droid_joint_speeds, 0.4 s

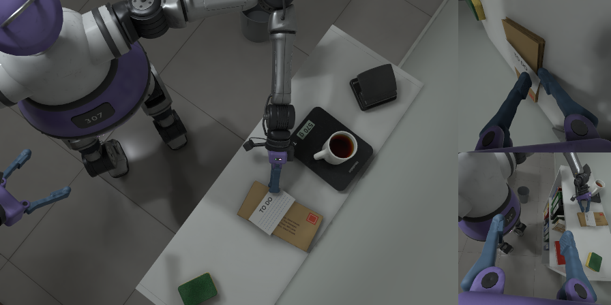R joints 96 40 -54 101 -39 88 -30, 355 -91 359, -34 71 -62, 93 36 -9, 100. L joints 100 77 -120 104 -87 15 -96, 568 377 26, 72 -39 -58, -51 28 -82, 14. Torso joints 264. Camera 640 200 1232, -18 8 -98, 44 90 0

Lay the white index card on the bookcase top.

[0.00, 0.00, 0.00, 0.00, 0.00, 0.00, 0.00, 0.00, 0.02, 0.01, 0.02, 0.01, 0.01, 0.03, 0.00, 0.86, 0.000]
